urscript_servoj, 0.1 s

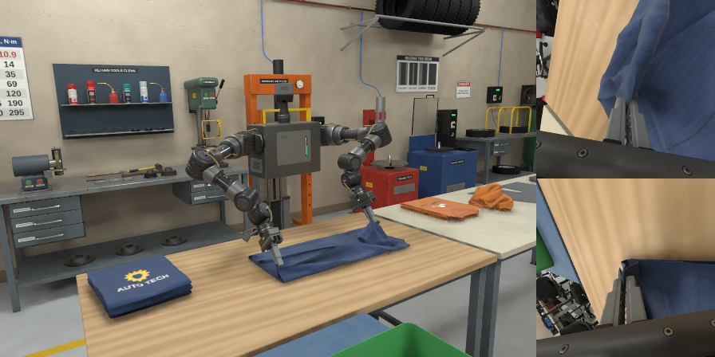R joints 81 60 -117 101 -18 -36 27, 606 -423 61, 68 -4 -73, -73 4 -68, 4. L joints 96 6 -118 102 -72 -31 -71, 574 100 113, 53 11 -84, -82 -17 -54, 4. Torso joints 766. Base. Camera 1669 -1125 621, -83 52 -19, 54 84 -3
servoj([1.4195, 1.0388, -2.0454, 1.7647, -0.3216, -0.6286, 0.4698]) # right
rq_move(245) # right
servoj([1.6683, 0.0969, -2.0609, 1.7771, -1.2635, -0.5453, -1.2306]) # left
rq_move(246) # left
set_torso([0.766])
set_base([0.000, 0.000, 0.0000])

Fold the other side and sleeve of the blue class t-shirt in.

servoj([1.3784, 1.0561, -2.0624, 1.7840, -0.2011, -0.6686, 0.3989]) # right
rq_move(255) # right
servoj([1.6668, 0.0222, -2.1428, 1.8114, -1.2892, -0.5709, -1.0455]) # left
rq_move(250) # left
set_torso([0.768])
